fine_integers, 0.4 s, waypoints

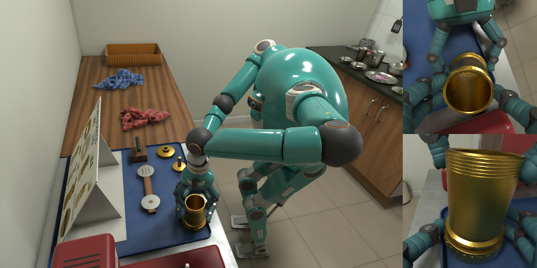R 406 431 28, 6 95 -29, 99 -3 11, 72, tips 0 -38 145, 12 53 147, -12 48 147. L 412 437 107, -1 -1 -100, -96 26 1, 55, tips 0 35 145, 12 -36 146, -12 -37 146. Camera 463 943 737, -8 -80 -59, -100 5 7
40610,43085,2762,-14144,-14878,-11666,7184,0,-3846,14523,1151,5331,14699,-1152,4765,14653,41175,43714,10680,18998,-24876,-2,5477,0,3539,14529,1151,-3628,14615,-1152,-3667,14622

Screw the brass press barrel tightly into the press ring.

41015,42894,2631,-14131,-14990,-11862,5696,0,-1637,14037,1151,5364,14696,-1152,2666,14472,41235,44001,9930,20538,-23489,-83,6133,0,3943,14538,1152,-4032,14628,-1152,-4052,14632
